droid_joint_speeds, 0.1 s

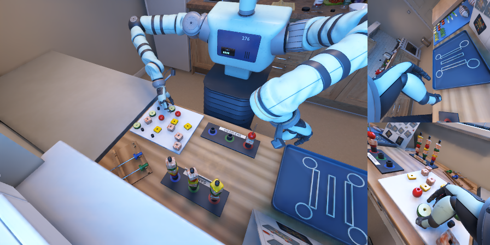R joints 45 89 -61 132 67 -32 66, 393 -204 31, -14 40 -91, 95 33 0, 29, tips 13 11 104, 13 67 105, 6 37 62. L joints 124 57 -118 85 -117 136 -71, 497 294 200, -4 -3 -100, 54 -84 0, 27, tips 13 -12 105, 12 -66 106, 6 -37 62. Torso joints 227. Base. Camera 857 199 634, -52 -38 -77, -51 86 -8

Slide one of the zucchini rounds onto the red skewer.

[-0.05, -0.05, 0.00, -0.02, -0.09, 0.00, 0.03, 0.71, 0.001, 0.018, 0.001, 0.000, -0.033, 0.000, 0.000, 0.000, 0.000, 0.00, 0.00, 0.00, 0.00, 0.00, 0.00, 0.00, 0.67, 0.000, 0.000, 0.000, 0.000, 0.000, 0.000, 0.000, 0.000, 0.000, 0.000, 0.000, 0.000, 0.00]
